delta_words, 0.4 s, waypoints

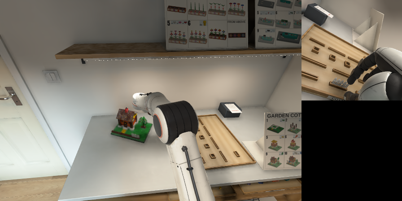R 138 632 642, 25 97 1, 96 -25 -14, 0, tips 23 66 173, 30 108 178, 8 51 103, -13 47 96, -28 49 86. Base. Camera 705, 0 54 84, 100 0 0

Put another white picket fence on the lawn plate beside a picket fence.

R right 48 down 2 away 6 cw 7 tipright 2t500500500i500500500m500500500r500500500l501500500 B500500500
